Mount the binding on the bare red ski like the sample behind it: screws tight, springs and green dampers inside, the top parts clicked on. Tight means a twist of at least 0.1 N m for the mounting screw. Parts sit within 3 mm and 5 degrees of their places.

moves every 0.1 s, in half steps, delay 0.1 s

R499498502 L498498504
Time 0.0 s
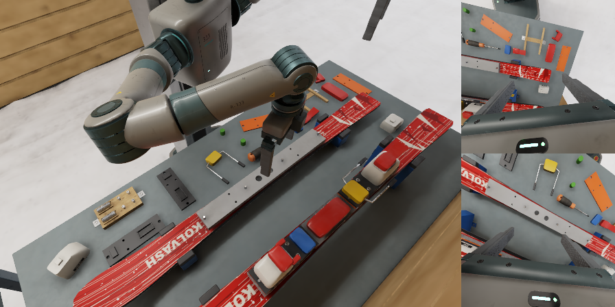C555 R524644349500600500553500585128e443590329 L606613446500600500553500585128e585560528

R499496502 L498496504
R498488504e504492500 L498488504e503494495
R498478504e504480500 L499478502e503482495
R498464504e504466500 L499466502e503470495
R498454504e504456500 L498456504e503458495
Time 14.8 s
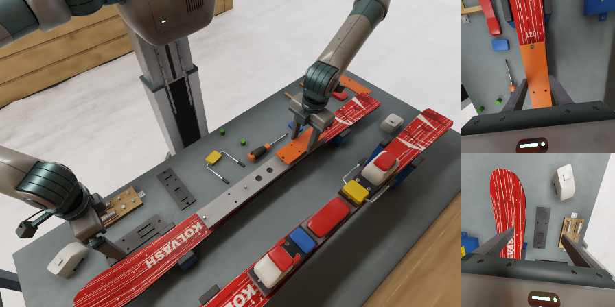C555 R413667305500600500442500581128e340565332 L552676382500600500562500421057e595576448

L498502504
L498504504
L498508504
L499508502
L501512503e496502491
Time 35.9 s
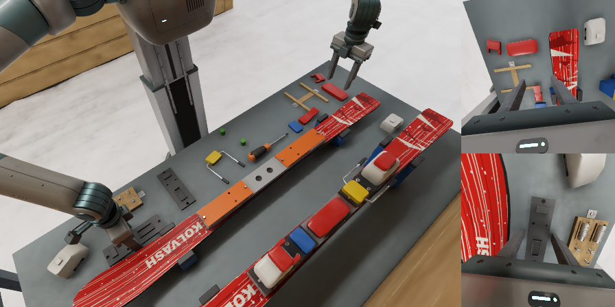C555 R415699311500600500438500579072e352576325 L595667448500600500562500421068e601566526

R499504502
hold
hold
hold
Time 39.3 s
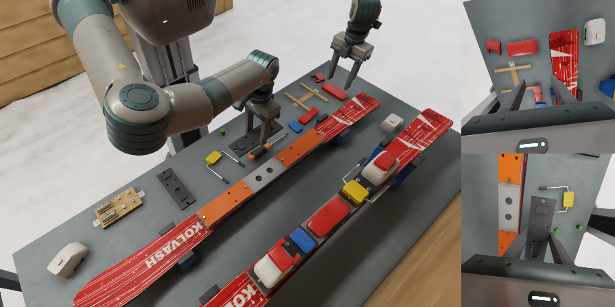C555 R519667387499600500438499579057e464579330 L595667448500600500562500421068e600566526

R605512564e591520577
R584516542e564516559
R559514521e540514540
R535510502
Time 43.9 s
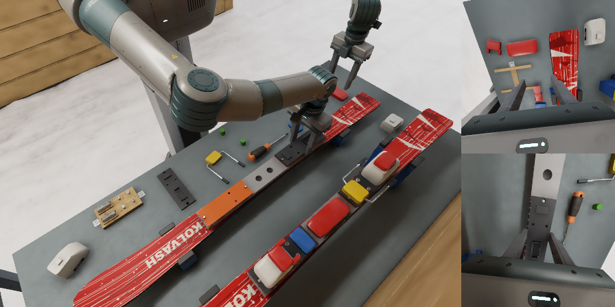C555 R551679382500600500438500579057e478587344 L595667448500600500562500421068e600566526

hold
hold
R497494501
R497480501
R490466497500498500500
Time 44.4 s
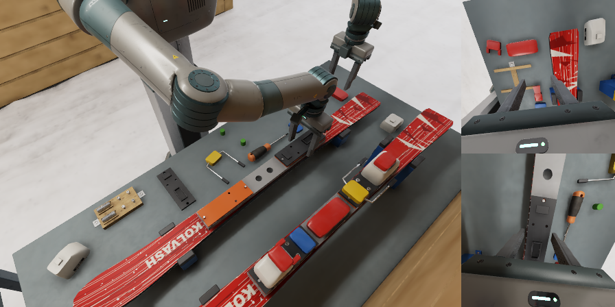C555 R551679382500600500438500578072e479587344 L595668448500600500562500421068e601566526

R460458491500484500500
R420460480500468500500
R377472469501450498500e417466420
R346486463500440500500e396474414
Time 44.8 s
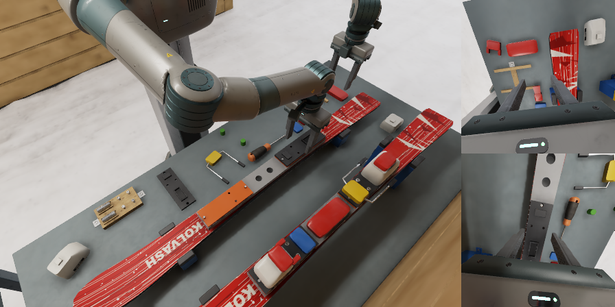C555 R544673380500600500430500571072e471582336 L596668448500600500562500421068e600566526

R330496459502434501500e382474414
R327504462502432501500
R325510461501430503500
R327514462499430502500
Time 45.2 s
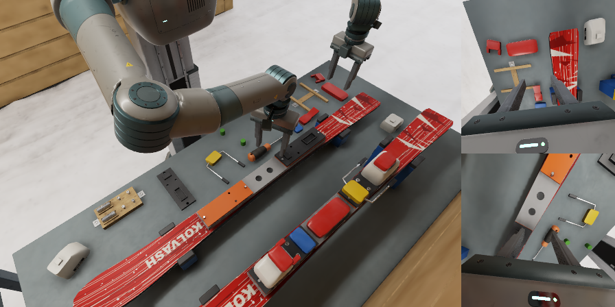C555 R517673373501600500409501541072e450578322 L595667448500600500562500421068e600566526

R325516461499430502500
R325520461501432503500e361480452
R325522461501432503500
R327526460502432501500
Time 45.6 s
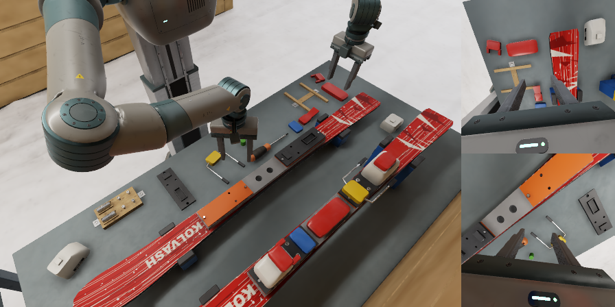C555 R493675367501600500400501507072e433576315 L595668448500600500562500421068e600566526

R329530461500432500500
R333534463500432500500e336500492
R342540467499436502500e326524504
R357544468499440502500e330536518
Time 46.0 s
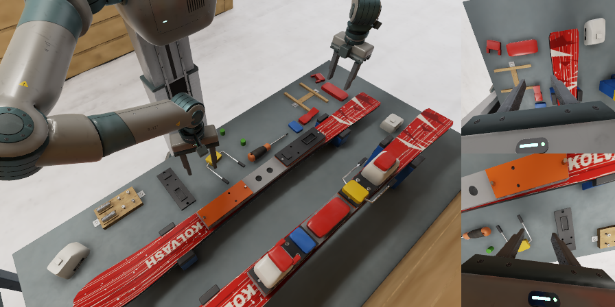C555 R461681360501600500407501464072e399575311 L595667448500600500562500421068e600566526

R387548475499450502500e361540522
R420546482499462502500e403538523
R455536491500476500500
R479524496
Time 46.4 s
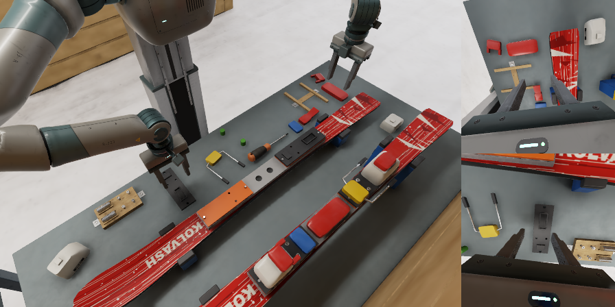C555 R445688356500600500419500442072e382580315 L595667448500600500562500421068e600566526

R494512499
R498508499
hold
hold
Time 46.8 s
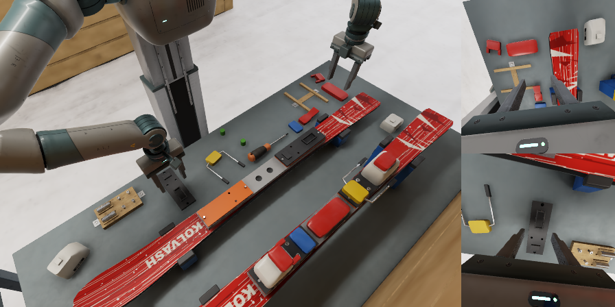C555 R442691356500600500422501437072e379583316 L595667448500600500562500421068e600566526

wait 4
R499498502
hold
hold
R499518502
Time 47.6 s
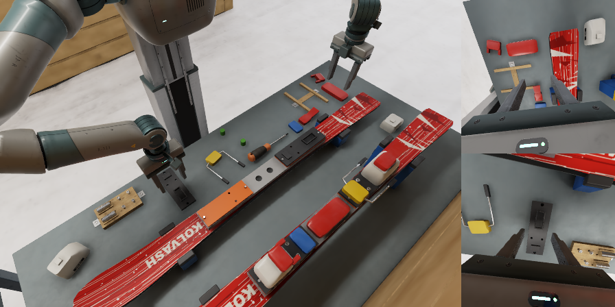C555 R442691356500600500422501437072e379583316 L595667448500600500562500421068e601566526

R499534502
R499546502 L497498501
R499544502
R499532502500502500500
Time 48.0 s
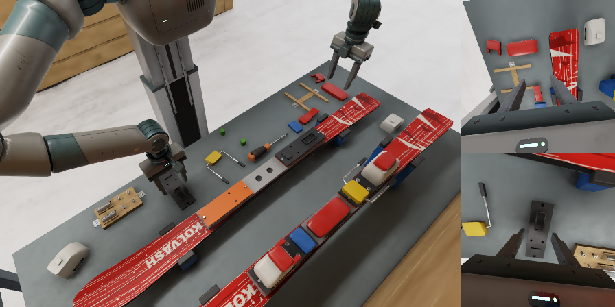C555 R442697356500600500422500437072e380585316 L595667448500600500562500421068e601566526

R499520502
hold
R499504502
hold
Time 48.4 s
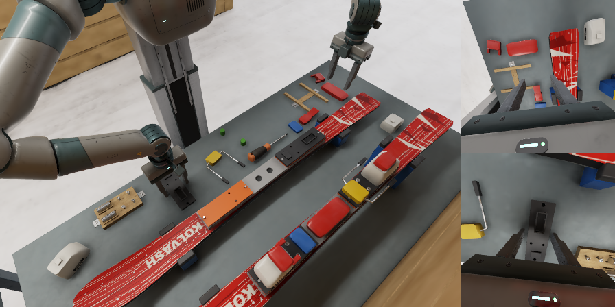C555 R443700356500600500421500438072e382588316 L595667448500600500562500421068e601566526

hold
hold
R497500501500500500460
R497500501500500500460
R497498501500500500460
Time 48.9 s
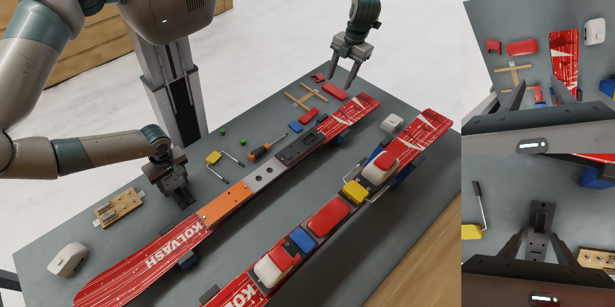C555 R443701356500600500421500438058e382589316 L595667448500600500562500421068e601566526

R497498501500500500490
R497498501500500500490
R497490501500500500490
R502478501500506500500
R513452500498534499500
R528426498498570499500
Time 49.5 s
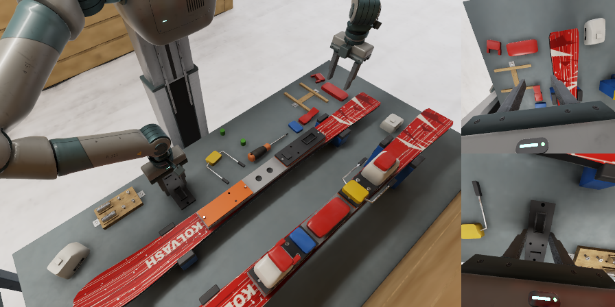C555 R443699356500600500421500439057e381588316 L595667448500600500562500421068e601566526

R550408494500600500500
R571404493500616500500
R589410489500624500500e556488486
R597418486500626500500e572488485
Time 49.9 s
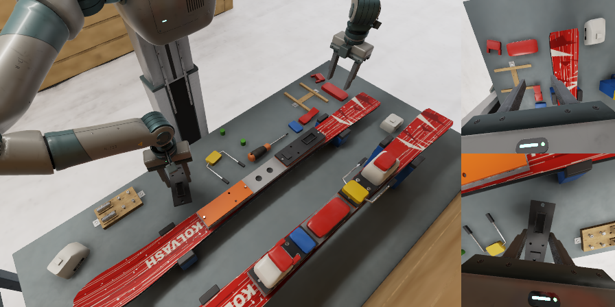C555 R450686355500600500402500482057e382586316 L595667448500600500562500421068e600566526

R602428480500624500500
R599438476500618500500
R586454472500602500500
R566470471500582500500
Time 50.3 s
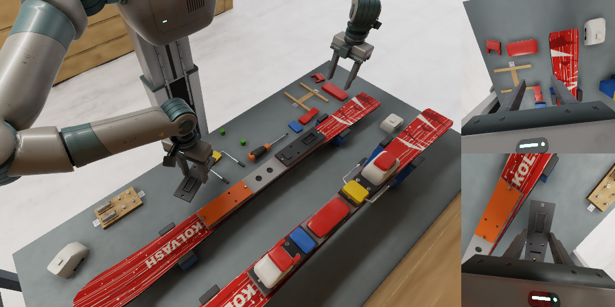C555 R468673351500600500418500557057e397584313 L595668448500600500562500421068e600566526

R541484476500552500500
R522492484
R510496489
hold
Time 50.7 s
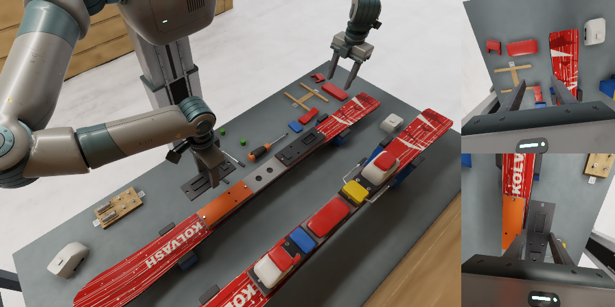C555 R476670347499600500438499578057e400585313 L595667448500600500562500421068e600566526

R502500496
hold
hold
R497498501
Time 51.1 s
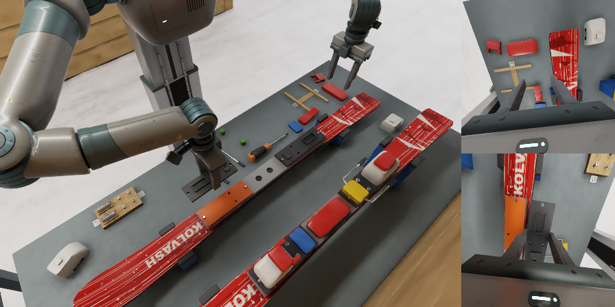C555 R476671346499600500438500579057e401585313 L595667448500600500562500421068e600566526

hold
hold
hold
hold
R496498500
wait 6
R511496483
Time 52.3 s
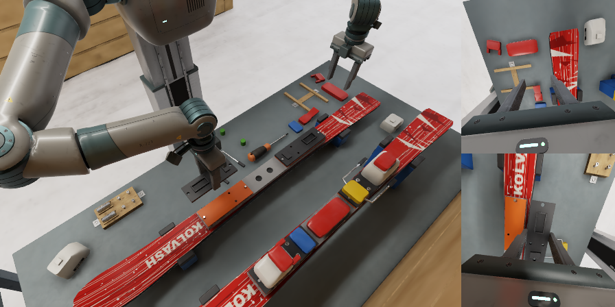C555 R476671346499600500438500579057e400585313 L595667448500600500562500421068e600566526

R528496462
R547498438
R557504428499500497500
R550516436
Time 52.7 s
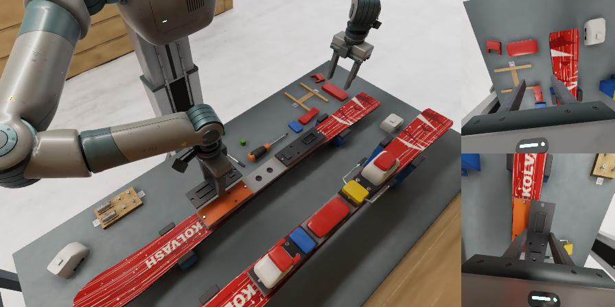C555 R482671338499600501438499578057e404584313 L595667448500600500562500421068e600566526

R536526451e526506502
R518526473
R506518487
R500510496
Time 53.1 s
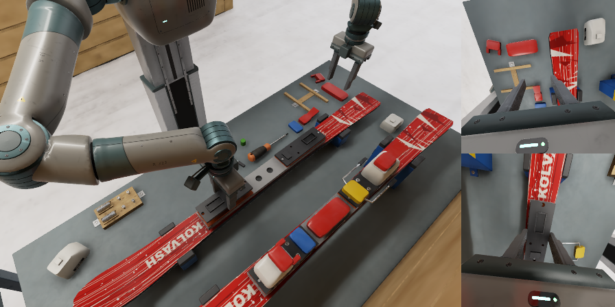C555 R487675332500600500438500579057e407585313 L595667448500600500562500421068e600566526

hold
R497502501
hold
R497500501
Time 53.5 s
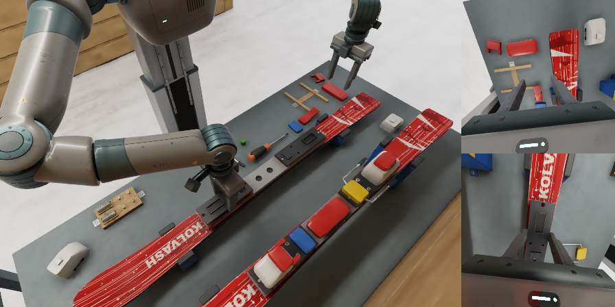C555 R487676332500600500438500579057e407585313 L595667448500600500562500421068e600566526

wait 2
R497500501
R497504501500502500500
R497506501
R497508501
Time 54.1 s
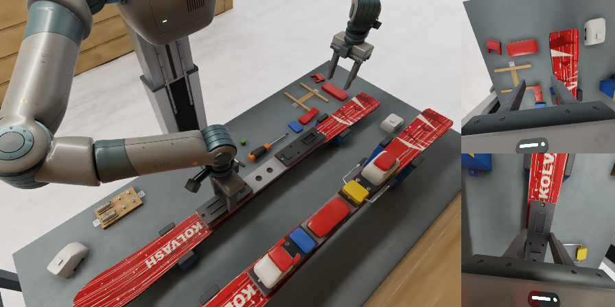C555 R487677332500600500439500579057e407586313 L595667448500600500562500421068e600566526

R497512501500500500500
R497514501
R497512501
hold
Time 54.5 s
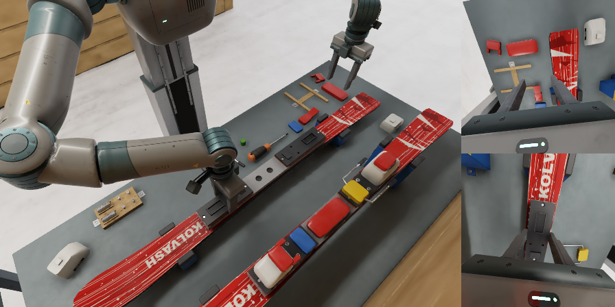C555 R488679332500600500438500579057e408587314 L595667448500600500562500421068e600566526

hold
R497502501500500500511
hold
hold
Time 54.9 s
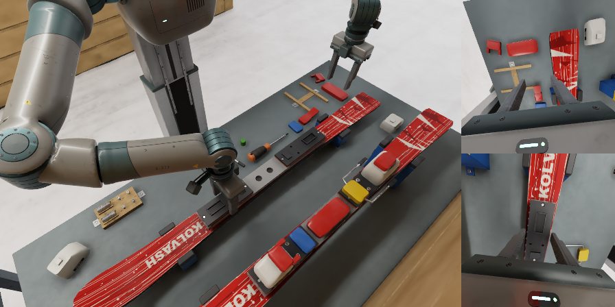C555 R487679332500600500439500579068e408587314 L595667448500600500562500421068e600566526

hold
R497496501
R497482501
R492466503
R465458507500494500500
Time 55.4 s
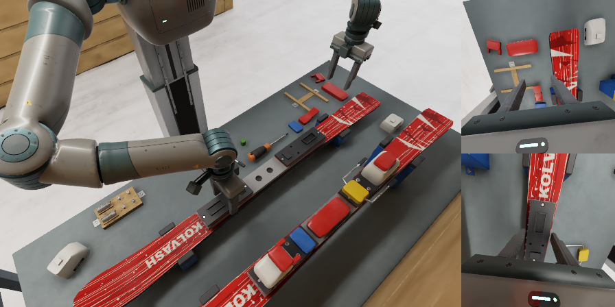C555 R488679332500600500439500579068e408587314 L595667448500600500562500421068e600566526

R432458515500488500500
R393468522500480500500
R365480528500476500500
R347494533502474501500
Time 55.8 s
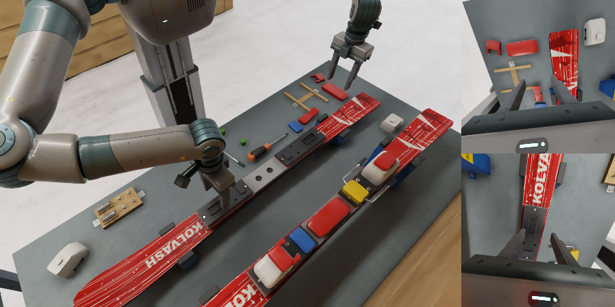C555 R479672334500600499434501575068e399583313 L595668448500600500562500421068e600566526

R342502535502474501500e361478522
R342508535502474501500
R344512534500474500500
R346516535500474500500
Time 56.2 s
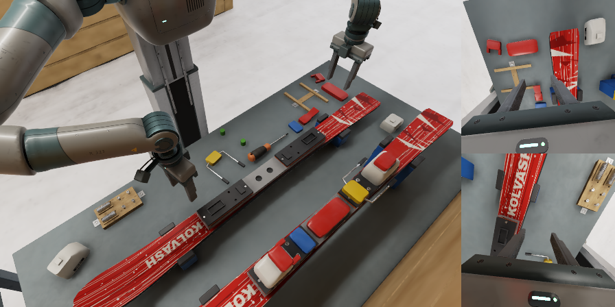C555 R451672339501600500423501563068e369579318 L595667448500600500562500421068e600566526

R346520535500474500500
R346526535501474503500
R350532532501474503500
R361538531501476503500
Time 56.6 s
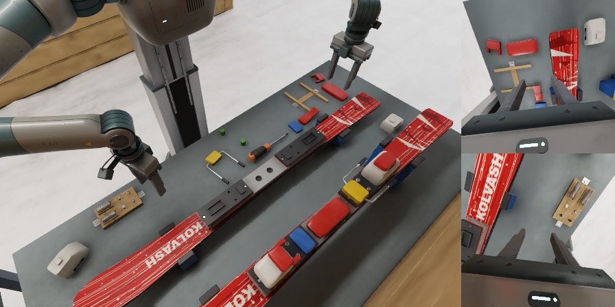C555 R425676345500600500414501551068e346576329 L595667448500600500562500421068e600566526

R378542528500478500500
R409544521500482500500
R436544515500486500500
R467534508
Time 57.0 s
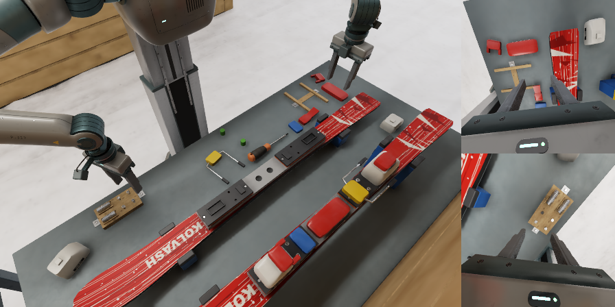C555 R406683349500600500408500540068e333574339 L595667448500600500562500421068e601566526

R484524505
R496512503
R499508502
hold
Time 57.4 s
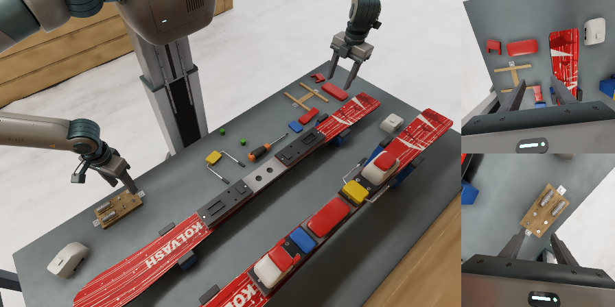C555 R404687350500600500407500538068e333574339 L595667448500600500562500421068e601566526

hold
hold
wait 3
R501500503
hold
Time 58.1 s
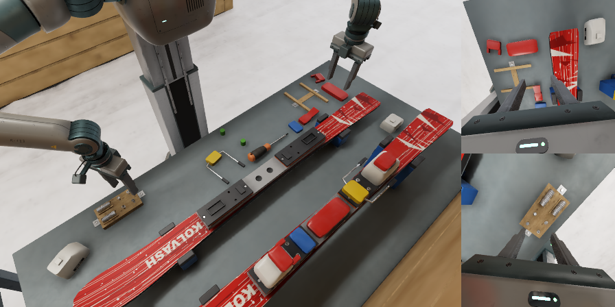C555 R404688350500600500407500538068e333574339 L595667448500600500562500421068e601566526

hold
hold
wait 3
R499498502500500500460
R500498500500500500460
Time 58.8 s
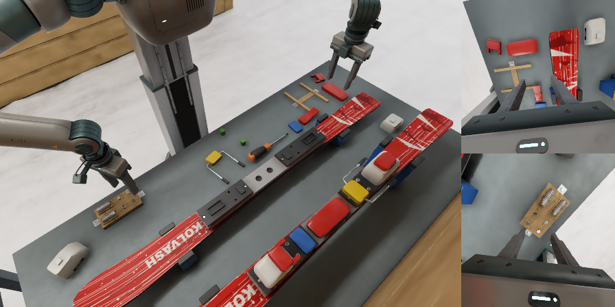C555 R404688350500600500407500538067e333575339 L595667448500600500562500421068e601566526

R500498500500500500469
hold
hold
hold
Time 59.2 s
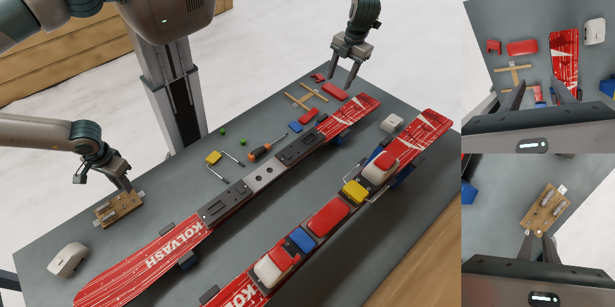C555 R404688350500600500407500538023e333575339 L595667448500600500562500421068e601566526

R497504501
R495514502
R493526501
R495534502
R497530501
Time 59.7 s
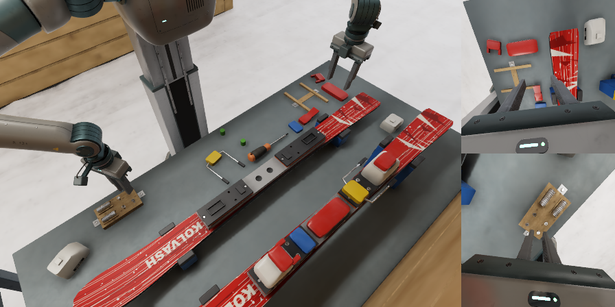C555 R403691350500600500407500538023e334576338 L595667448500600500562500421068e601566526

R499522502
R499512502
hold
R499502502
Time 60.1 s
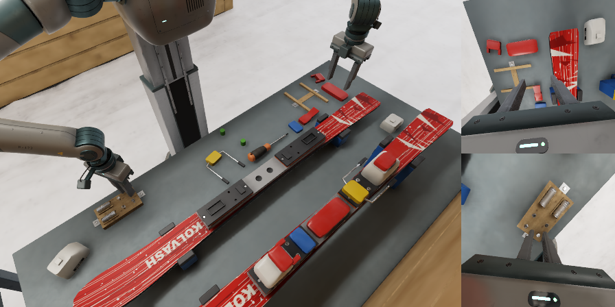C555 R403694350500600500407500538023e336577337 L595667448500600500562500421068e601566526

hold
R499500502
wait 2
R499500502500500500477
hold
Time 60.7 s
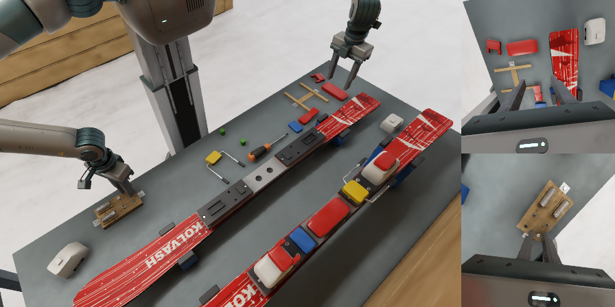C555 R403695350500600500407500538022e336578337 L595667448500600500562500421068e601566526

hold
hold
R497488501
R497470501
R515452505498490499500
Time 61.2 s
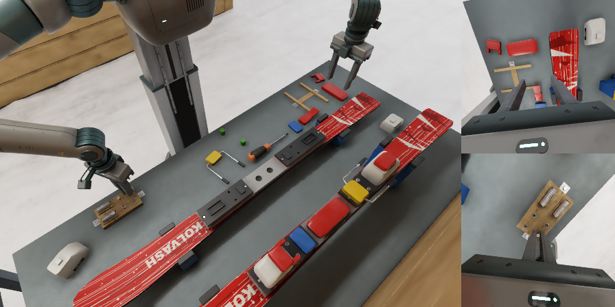C555 R403694350500600500407500538010e335577338 L595667448500600500562500421068e601566526

R543440513498476499500e522492482
R581438521500458500500
R616444527500446500500
R638450533502438501500
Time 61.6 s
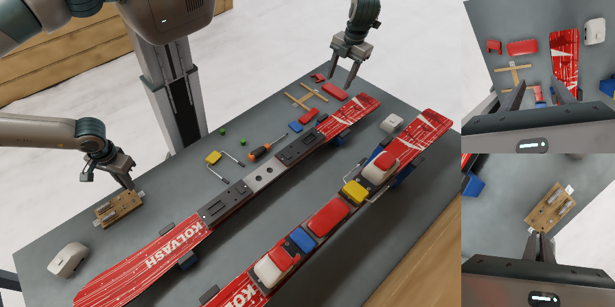C555 R411685352500600500403500524010e342577332 L595667448500600500562500421068e601566526

R649458537500434500500
R651462538500432500500
R654466537500432500500e692520429
R653468539500434500500e697512442
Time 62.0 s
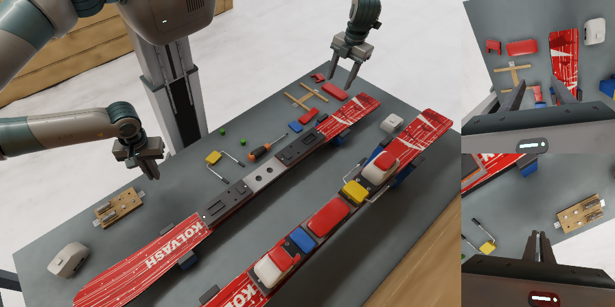C555 R433679356500600500400500491010e361582322 L595667448500600500562500421068e601566526

R656470538500434500500e700500455
R656472538499434497500e695494473
R656474538499434497500
R654476537501434498500
